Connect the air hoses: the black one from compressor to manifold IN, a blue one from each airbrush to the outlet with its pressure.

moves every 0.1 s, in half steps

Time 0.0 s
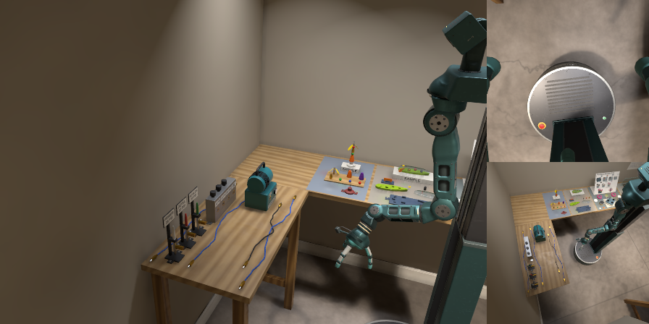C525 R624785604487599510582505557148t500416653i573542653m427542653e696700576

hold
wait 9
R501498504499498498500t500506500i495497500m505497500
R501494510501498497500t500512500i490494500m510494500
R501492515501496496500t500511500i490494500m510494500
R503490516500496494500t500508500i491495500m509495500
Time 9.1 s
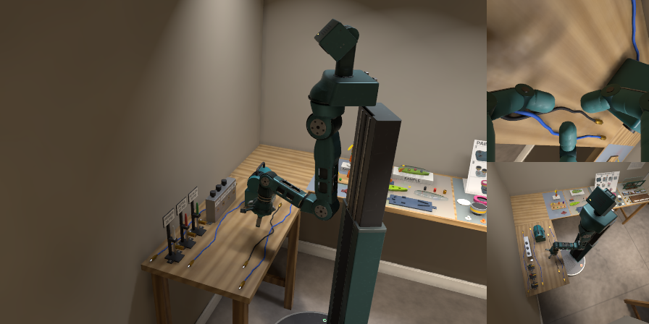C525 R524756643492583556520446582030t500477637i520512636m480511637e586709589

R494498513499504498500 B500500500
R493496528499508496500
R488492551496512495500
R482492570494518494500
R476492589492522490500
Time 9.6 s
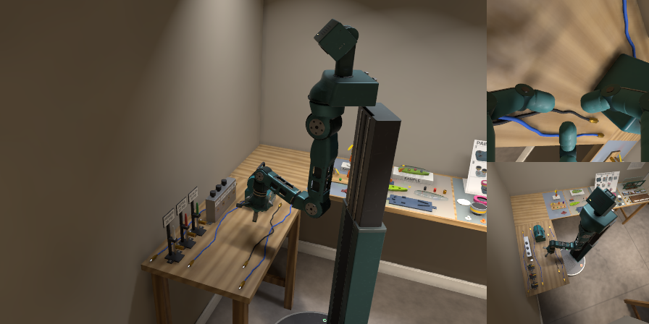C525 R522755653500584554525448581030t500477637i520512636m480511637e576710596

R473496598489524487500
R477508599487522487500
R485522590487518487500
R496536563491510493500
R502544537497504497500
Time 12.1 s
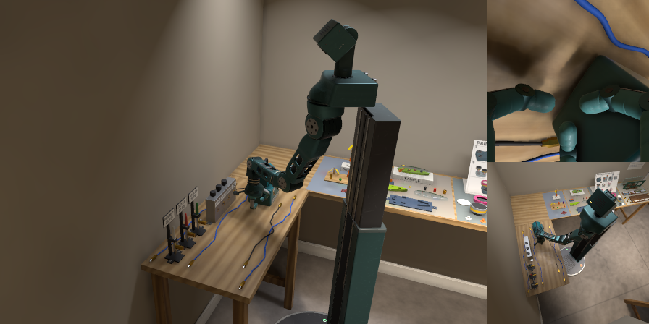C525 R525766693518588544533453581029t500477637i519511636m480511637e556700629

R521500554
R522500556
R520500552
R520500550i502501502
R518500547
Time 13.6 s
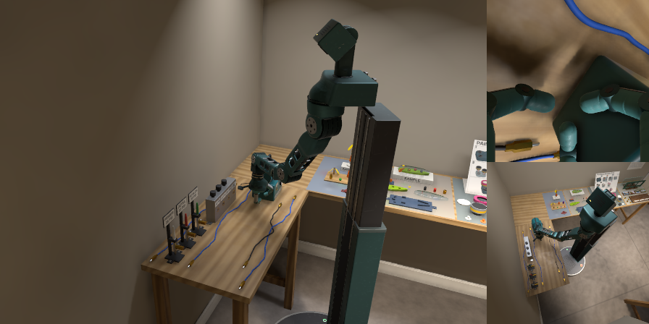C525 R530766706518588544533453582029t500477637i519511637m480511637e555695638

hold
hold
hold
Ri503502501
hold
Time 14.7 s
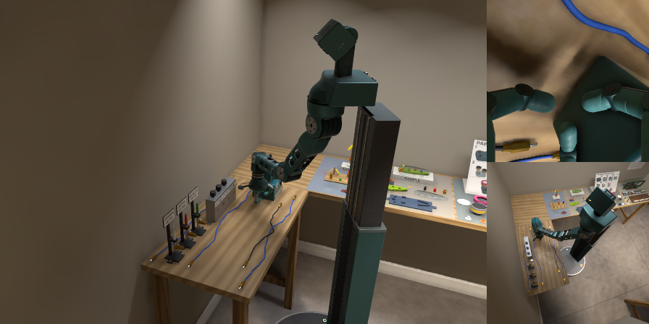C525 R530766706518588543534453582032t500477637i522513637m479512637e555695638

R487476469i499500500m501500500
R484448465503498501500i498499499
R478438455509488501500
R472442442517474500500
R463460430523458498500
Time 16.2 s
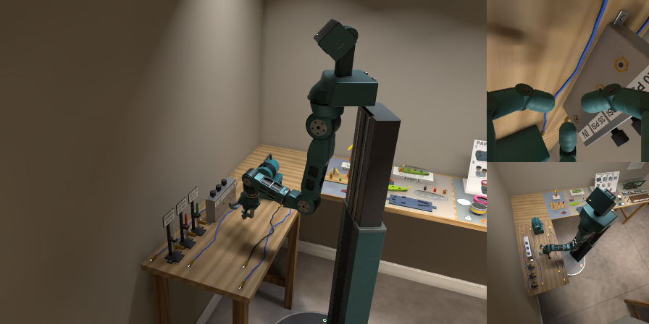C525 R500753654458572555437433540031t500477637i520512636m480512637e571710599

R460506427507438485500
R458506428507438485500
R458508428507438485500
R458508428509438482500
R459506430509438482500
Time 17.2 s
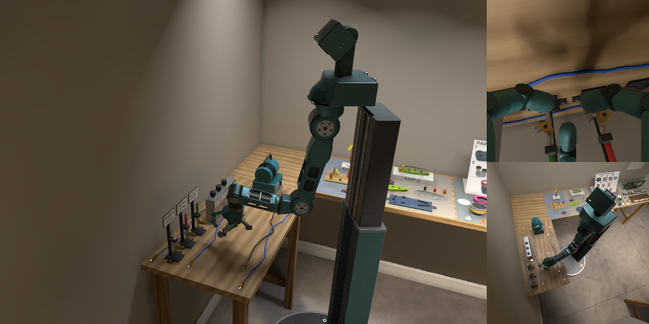C525 R478757614446584507430460441031t500477637i520512636m480512637e562708596

R456506428512438481500
R456508428512440481500
R454508427512440479500
R452508430514440480500
R451510432516440480500
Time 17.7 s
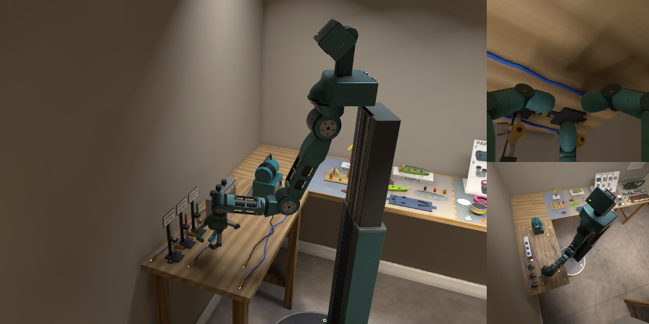C525 R466760594464593492468480407031t500477637i520512636m480512637e546704591

R447516438516444480500
R442520444515448482500
R446522460512456485500
R455522473509466489500
R470518487506480492500
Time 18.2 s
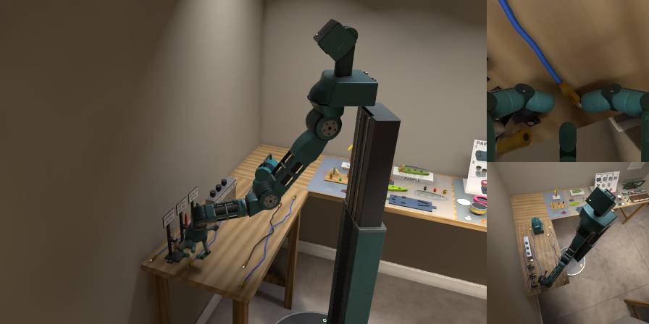C525 R452765581484598492510494401031t500477637i520512636m480512637e526692583

R485512493503488497500
hold
hold
hold
hold
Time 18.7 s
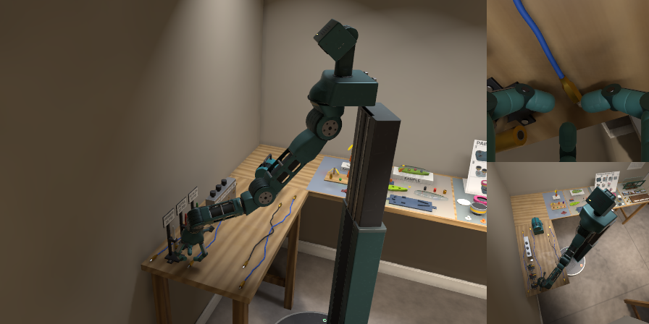C525 R450767580485599493515495401031t500477637i520512636m480512637e523689582

R502516499499500498500
R505530496
R505530496
R503522497
R502514499
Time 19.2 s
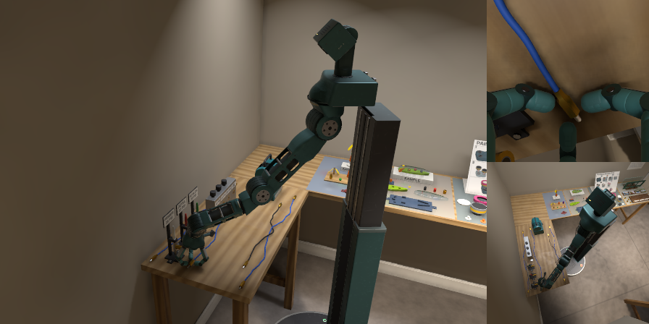C525 R451772579486599493515495401031t500477637i520512636m480512637e520686581

R502510499
hold
hold
hold
Rt500505500i496498500m504497500
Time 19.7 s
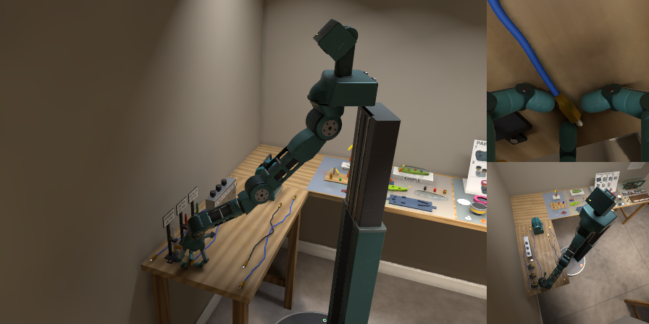C525 R451774579486599493515495401031t500477637i520512636m480512637e519685580

R500502500
Rt500504500i496498500m505497500
Rt500504500i496497500m505497500
Rt500504500i496497500m505497500
Rt500499500i500500499m505497500
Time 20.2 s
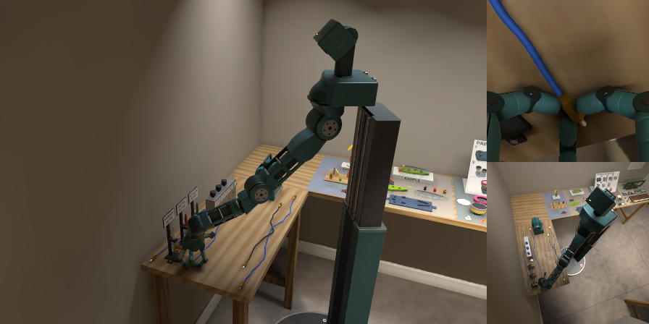C525 R451774579486599493515495401018t500483637i516509637m486508637e519685580

Rt500502497i495497496m504498496
Rt500508493i487492490m511494490
Rt500511492i483490487m514492487
Rt500507496i485491490m511494491
Rt500504498i486491491m508496493
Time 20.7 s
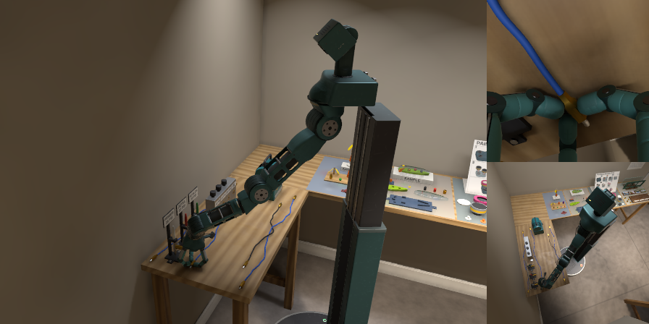C525 R451774579486599493515495401013t500487633i517510636m490506635e519685580

Rt500500501i488493493m504498497
Rt500497502i491494495m500501499
Ri492495496m499502500
Rm500501499
Ri494496496m502500498
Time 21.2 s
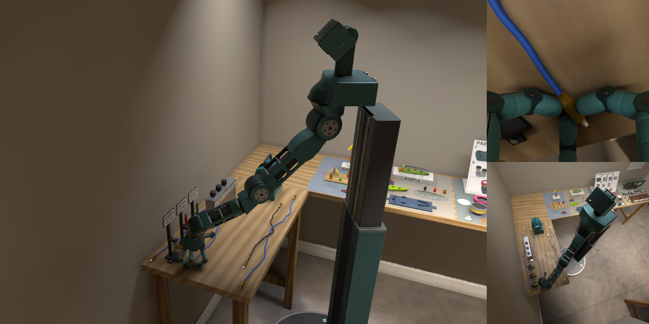C525 R451774579486599493515495401016t500484635i516509636m488507636e519685580

Ri494496497m503500498
Rm503500498
R498494501m503500498
R498486501m503500498
R498476501m503500498
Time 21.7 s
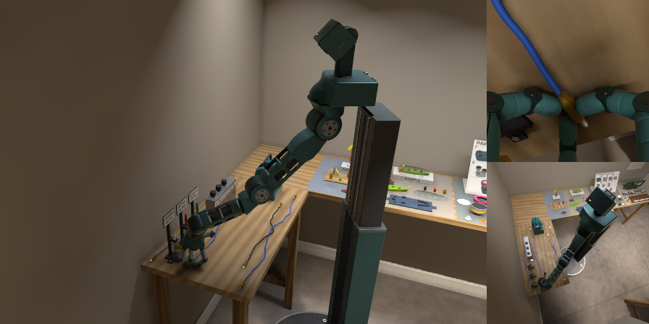C525 R451773579486599493515495401016t500484636i516509636m487507636e520686580

R502468499m503500498
R520462495499506498500m503500498
R539462491498514494500i494496496m504499497
R564474482495524491500t500502499i494496496m505499497
R581486476494530489500i493495495m506499496
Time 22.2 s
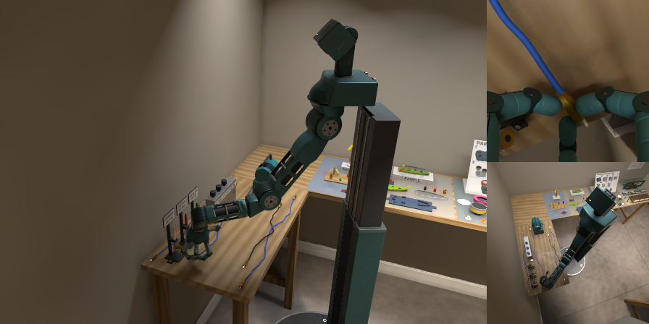C525 R459764577489599492505493400016t500484636i515509636m487507636e529694582

R581506476494530489500t500503498i492495495m506498496
R566522482495526491500i492494495m507498495
R538532489496516495500t500504498i491494495m508497495
R514536497t500504497i491494494m508497494
R500534500t500505497i490493493m509497494
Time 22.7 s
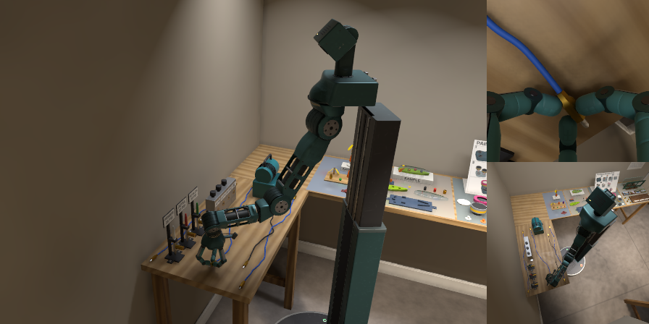C525 R473769573492599490486489402015t500484636i516509636m488507636e537699582

R498526501i489493493m509497494
R498514501t500505496i489492492m510496493
Rt500506496i488492491m510496492
Ri487491491m511496492
Ri486491490m511496492
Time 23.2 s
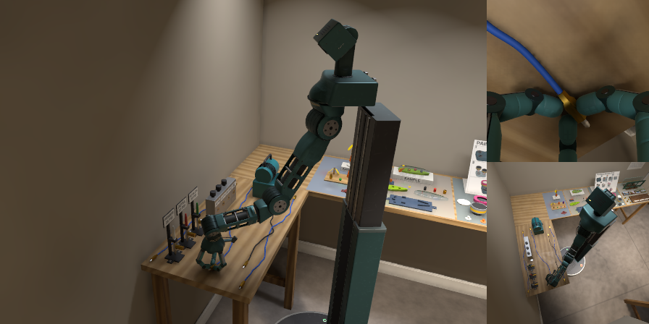C525 R473773573493599490486489402014t500486635i516509636m489506635e536698581

Rt500506496i485490489m511496492
Ri484489488m510497492
Rt500504497i490493493m507498495
Rt500501499i498499499m501500499
Rt500499500i501500500m499500500
Rt500498500m498501500
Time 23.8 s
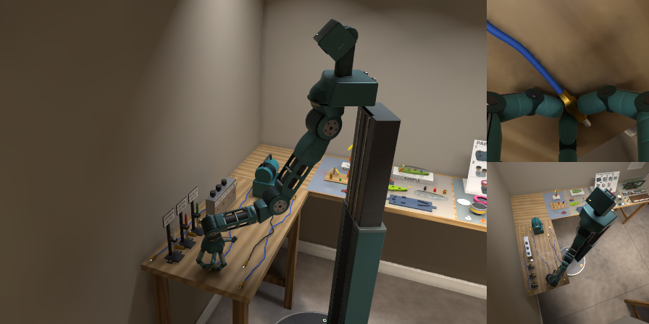C525 R473773573493599490486489402014t500486635i517510636m490506635e536698581

Rt500497500i501501500m498501500
Rt500497500i502501500m497502500
Rt500493501i505503500m493504501
Rm493504501
Ri502501500
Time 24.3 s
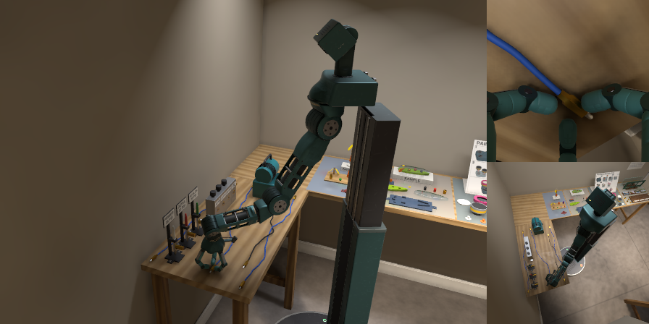C525 R473773573493599490486489402028t500478636i522512636m483510636e536698581

Ri499500500
Ri498499500m498501500
hold
R500496500
R500484500502498499500
R500468500500500500500
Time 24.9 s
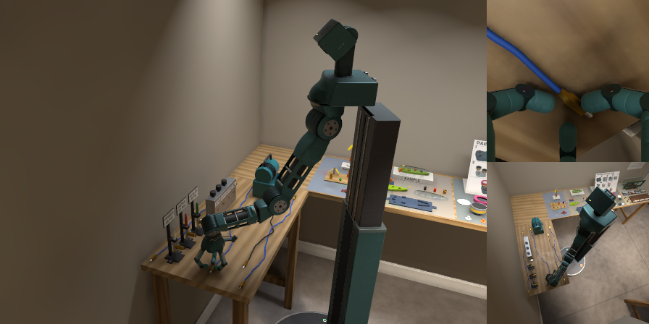C525 R473771573493599491486490401030t500477636i520512636m480512636e536698581

R498452501496504501500
R496446501488512502500
R494454500474526505500
R493472498464538506500
R491488499461546505500
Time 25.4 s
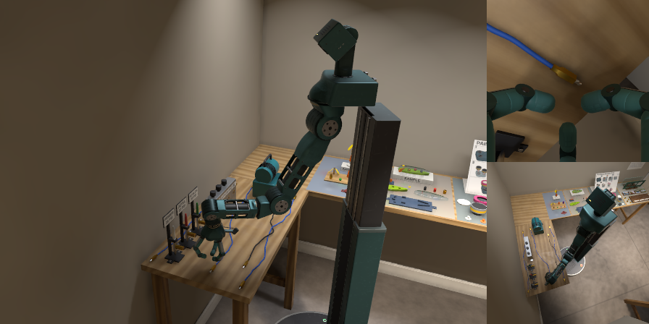C525 R472760573486596476470473409030t500477636i520512636m480512636e538700586

R493498498462548500500
R495504498465548497500
R497506497466548495500
R501506496470550491500
R503506497472550486500
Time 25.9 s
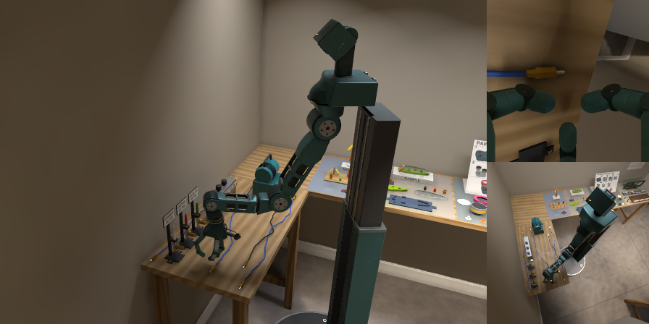C525 R470760571473586456434450444030t500477636i520512636m480512636e540701592

R506510498473548482500
R508512499474550479500
R512514498475548477500
R514514497476546474500
R513514500479542476500
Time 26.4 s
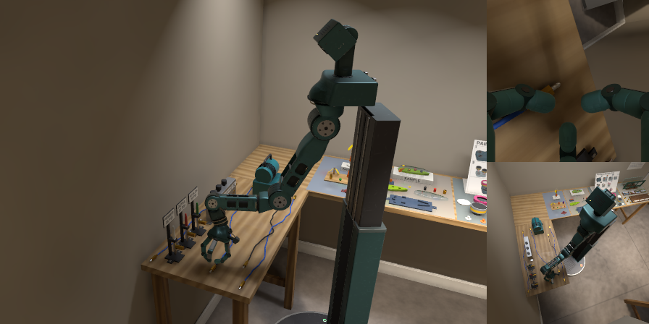C525 R472763571467580450410458491030t500477636i520512636m480512636e541702596

R511514501482536479500
R508510499488524485500
R504506501495514491500
R502502499
R500500500499500498500
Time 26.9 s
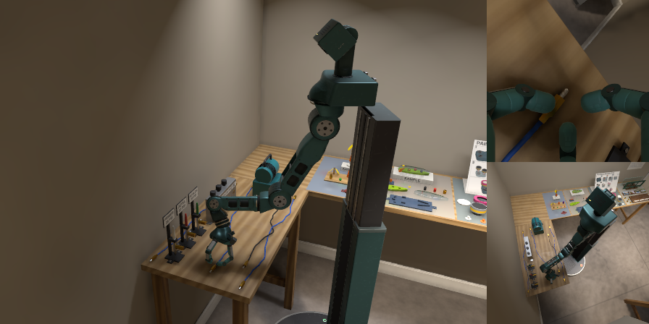C525 R474766571467580450406470514030t500477636i520512636m480512636e541702597

hold
hold
R498516501500490500500
R497528503501480502500
R498530505501480502500
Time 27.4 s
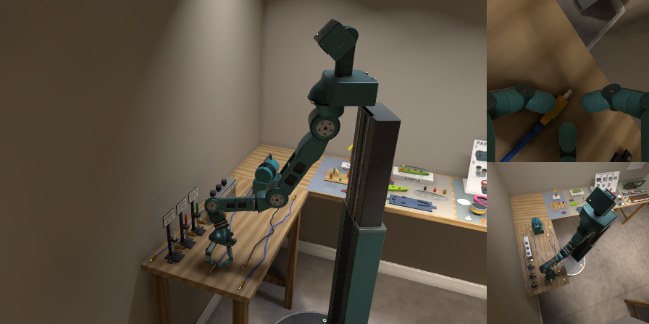C525 R474769571471580447405470507030t500477636i520512636m480512636e537700598

R497522503500486500500
R498514501500492500500
R501508502
R503504501
Rm500500501
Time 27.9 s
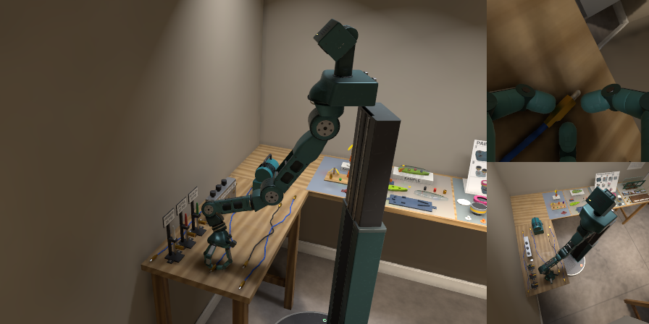C525 R474772571474580445405469500030t500477636i520512636m480512636e533698598

Rt500499501
hold
Rt500502500i498499500m502499500
Rt500505500i496498500m504498500
Ri496498500
Rt500504500i496498500m504498500
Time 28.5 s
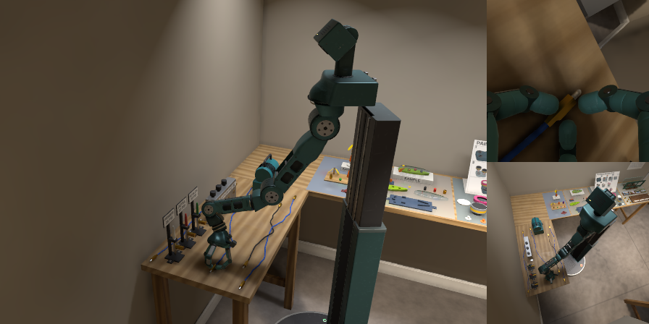C525 R474772571474580445405470500022t500481636i517510636m483510636e533698598

Rt500503500i496498500m504498500
Rt500503500i496498500m504498500
Rt500504500i496498500m504498500
Rt500499500i496497500m500500501
Ri496497500
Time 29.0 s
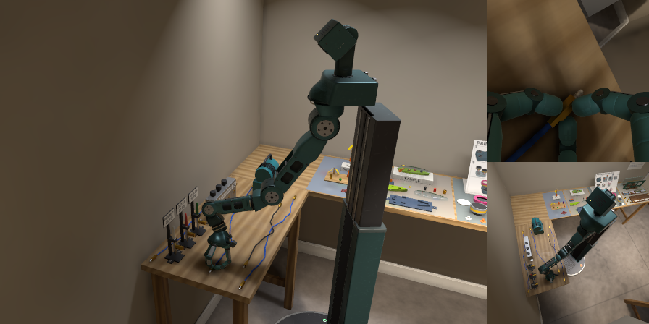C525 R474772571474580445405469500013t500485637i512507637m486508637e533698598

Ri496497500
Ri496497500m500500499
Rt500501500i499500499m501499499
Rt500504498i496498496m505497496
hold
Ri496498498m506497497
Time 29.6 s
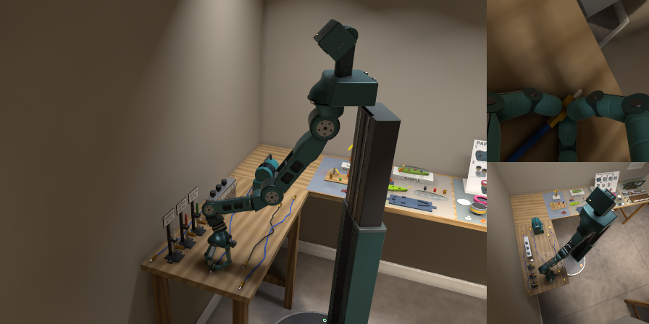C525 R474772571474580445405470500010t500484636i507504634m487508636e533698598

Rt500504497m506496496
Rt500505497m507496496
R499502498m508495495
R499504498t500506496i497498499m508495494
Rt500507495m509494493
hold
Rt500508495i496497499m510493492
Rt500508494i495497498m511493491
hold
Rt500509493m512492490
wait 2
Rm512492490
Rm512492490
Ri495497499m512492490
Ri496497499m512491490
Rm512491489
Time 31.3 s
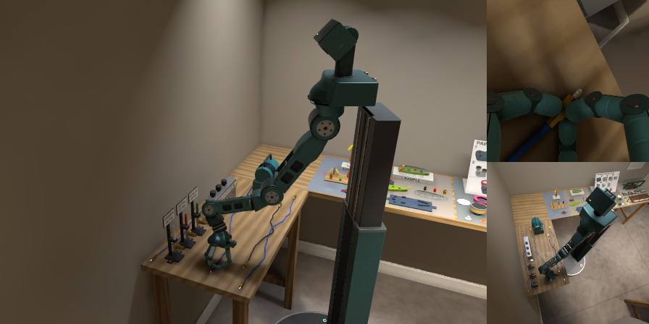C525 R474772571474580445405469500009t500484636i506503634m487507637e533698598

R500494500m512491489
R500484500m512491489
R499470498i498498501m510492491
R498460494499500503500t500507495i499499501m509493492
R495452479493500509500m508492492
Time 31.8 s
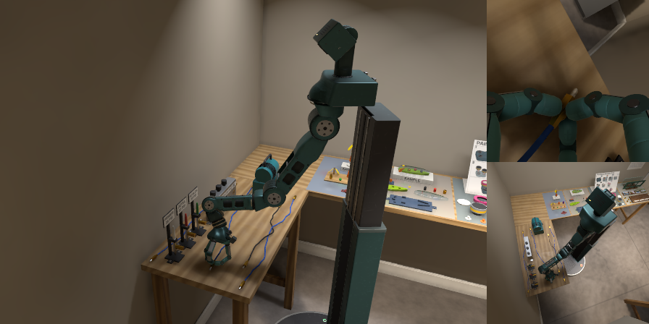C525 R473765570473579445405468501009t500484636i506503635m487507637e536699598

R489446457486498515500m509492492
R485440439482498521500m509492492
R483436427480498522500t500508494m509492491
R483434421480496522500i498498499m510491490
R483434421479496520500t500509493i496497498m511491489
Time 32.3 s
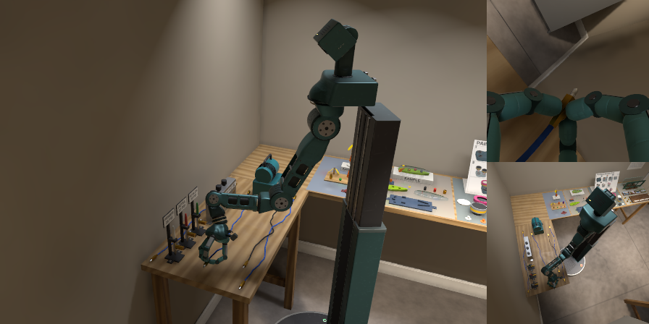C525 R469748552462563432412452505009t500484636i506503635m487507637e542702594

R483434421482496517500t500510493m512490489
R481434422484496516500m512490489
R483436419484496516500i496497498m511490488
R483438419486498513500t500508493i498498499m510491490
R485436419486500513500t500507494i499499500m508492491
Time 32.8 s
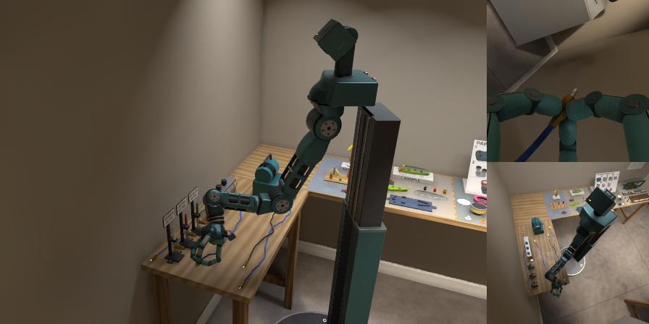C525 R464730530456547424420441510009t500484636i506503635m487507637e540701589

R485434419487500513500m509492491
R487434420489502510500i499499500m509492491
R490434421488504508500m509492491
R497430423488512508500i500499500m509492491
R505430435489520506500t500508494m509492491
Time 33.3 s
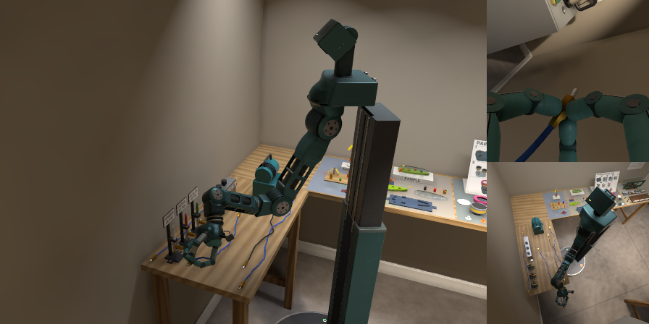C525 R462712509447535423426436522009t500484636i506504635m487507637e538699581

R526450476492532501500m509491491
R544472523494542494500m509491491
R553494560496546489500m510491490
R549510580497546486500t500509493i498498500m511490489
R542526591497546484500t500510492i497498499m512489488
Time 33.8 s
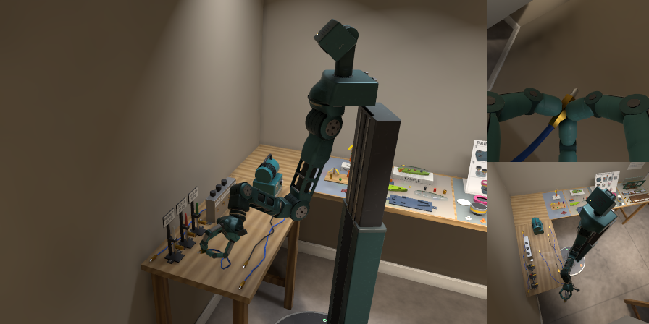C525 R473708520424538447436443552009t500484636i506504635m487507637e555706584

R533536590497546484500i497498499m512489488
R524546587497544484500t500508493i499499500m510490490
R517554585497544484500t500508494m509491491
R510560583499544484500t500507495i500499501m508492492
R502564580499544485500t500508494m509491491
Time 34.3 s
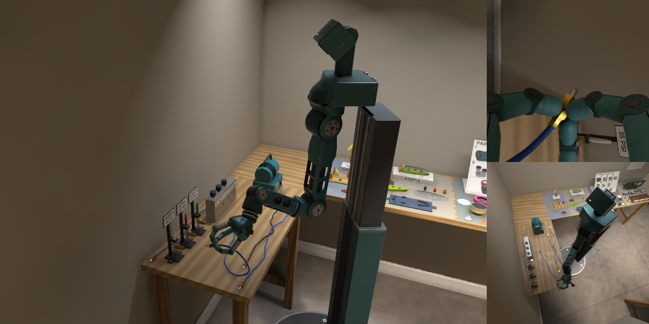C525 R477722545415549479455453576009t500484636i506504635m487507637e573710593

R493568577497542486500m509491491
R483570574498542488500m509491491
R476572572498540488500m509491491
R470572567498538488500m509491491
R462570566499538490500t500509493i498498499m510490490
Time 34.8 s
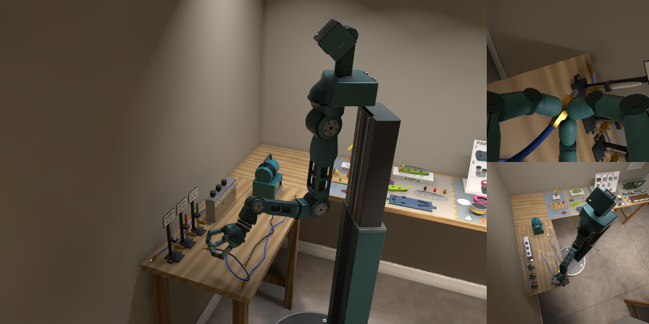C525 R471742565419558510481459589009t500484636i507504636m487507636e578710595

R455568564499538490500t500510493i496497498m511490489
R449564560497534491500i496497497m512489489
R445558555497530492500i496497497m511490489
R448546545498522494500m511490489
R455532535499514496500m511490489
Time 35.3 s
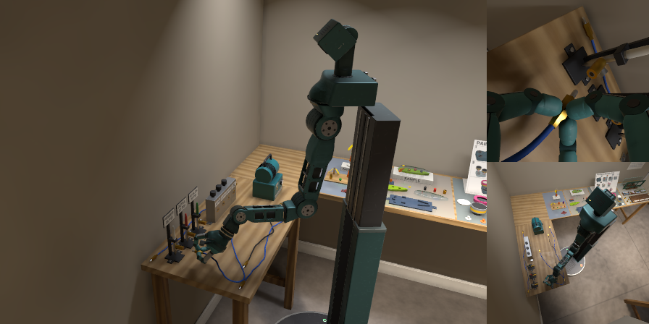C525 R458757580429564529503462592009t500484636i507504636m487507636e565709592

R464516523m511490489
R471506514m511489489
R485502505t500508493i498498499m510490490
Rt500507495i499499500m508492492
Rm508492492
R500498500t500508494m509491491
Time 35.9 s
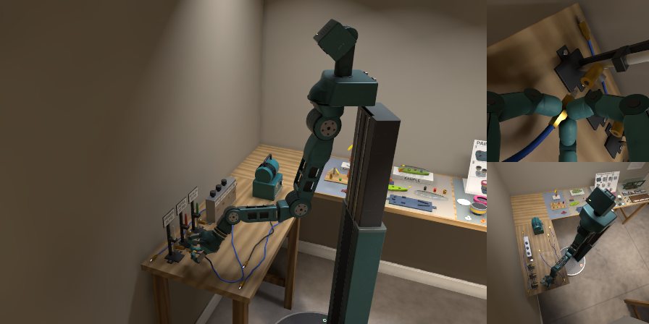C525 R453759583430564530504462592009t500484636i507504636m487507636e559708592

Rm509491491
R494500502501500504500m509491491
R491500505503502508500m509491491
R487498506503502509500m509491492
R486498507505502507500m509491492
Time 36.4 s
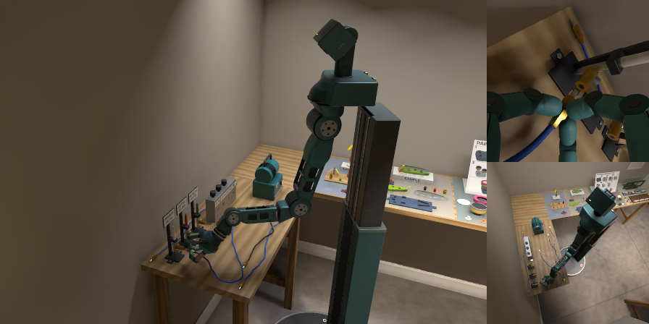C525 R451758584427560532507460591009t500484636i507504636m487507637e559708592

R484500508m509491492
R486500507501500502500m509491491
R487500506m509491491
R487498505i499499500m509491492
R491500503i499499500m509491492
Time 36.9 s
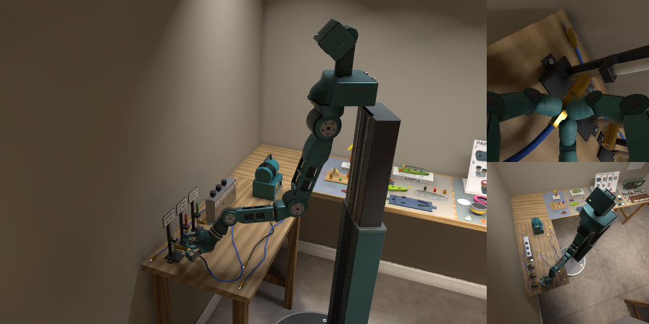C525 R447758586426559533508460591009t500484636i507504636m487507636e556707592

Rm508491492
Rt500507495m509491492
Rm509491492
Rm508491492
Rt500509493i497497498m510490490
Rt500514489i489493491m517486483
R498500501t500518485i484490485m522484477
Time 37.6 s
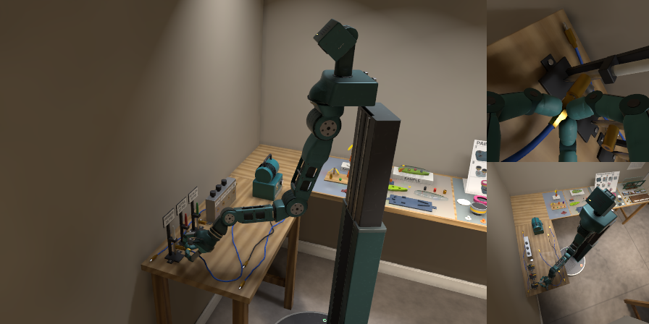C525 R447758586426559533508460591009t500484636i507504636m487507636e555707592

R494500502m522484476
R491500503t500518484i485491487m522484475
R487500505i488492492m522483475
R484498508t500521481i487492491m525482471
R478498510t499522479i484490489m527481467
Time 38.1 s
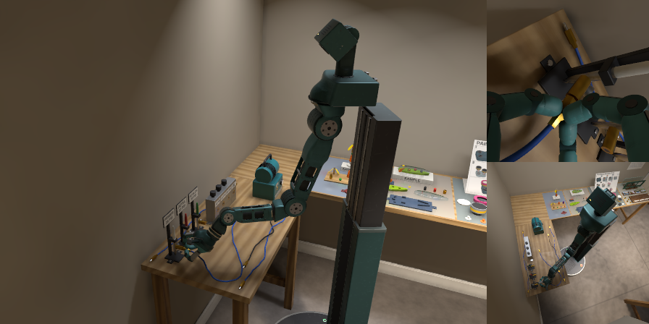C525 R446758586426560532508460591007t500485636i504502631m487508637e554707592

R472500510t499524476i482489486m528480463
R468498511i483490488m528480463
R469498513t499524475i485491492m529480462
R472498510t499524475i489493498m529480462
R474498509t500523479i483490485m529483467
